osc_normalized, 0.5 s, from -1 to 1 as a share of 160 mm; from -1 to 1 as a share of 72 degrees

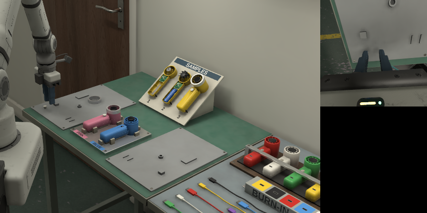R 574 -62 46, 0 -1 -100, -75 -66 1, 25. Base. Camera -1230 -451 942, 89 -1 -45, 0 -100 2

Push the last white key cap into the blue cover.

[0.059, 0.106, -0.059, 0.000, 0.000, 0.000, 0.55, 0.000, 0.000, 0.000]
